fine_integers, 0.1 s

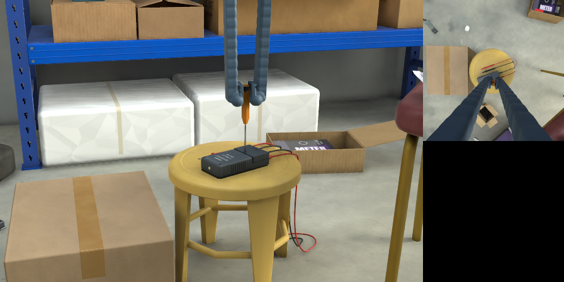R 772 -399 428, 0 0 -100, -77 -64 0, 13. Camera 279 608 700, 47 -82 -32, -87 -49 0
77156,-39935,42763,28419,-13312,24,1283

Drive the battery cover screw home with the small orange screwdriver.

77039,-39991,42377,25649,-18077,-19,685
